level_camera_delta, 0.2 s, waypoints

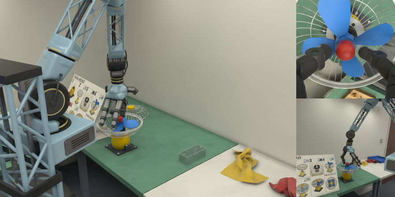R -154 631 1446, 0 100 0, -35 0 -94, 44, tips 0 -35 176, 30 125 157, 0 32 178, -30 125 157. Base. Camera 807, -1 35 94, 100 2 0

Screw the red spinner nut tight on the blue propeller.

R500500499500501500495t500504500i500499500m500497501r500499500 B501500500
